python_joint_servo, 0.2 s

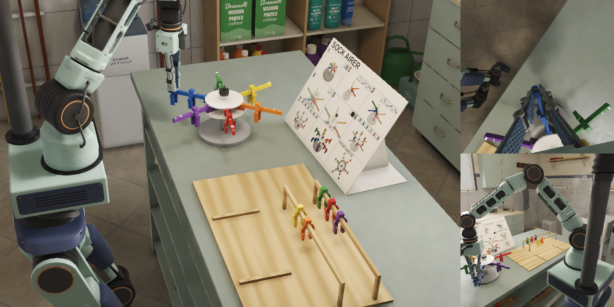R joints -23 38 36 96 -26 54 -73, 368 397 992, 0 2 -100, 62 78 1, 14. Torso joints 408. Base. Camera 7 -1444 1980, 24 80 -55, 96 -28 0
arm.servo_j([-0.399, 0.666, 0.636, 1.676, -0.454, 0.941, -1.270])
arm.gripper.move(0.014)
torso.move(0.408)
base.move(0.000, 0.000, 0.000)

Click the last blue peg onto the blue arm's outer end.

arm.servo_j([-0.399, 0.672, 0.636, 1.667, -0.453, 0.952, -1.274])
arm.gripper.move(0.028)
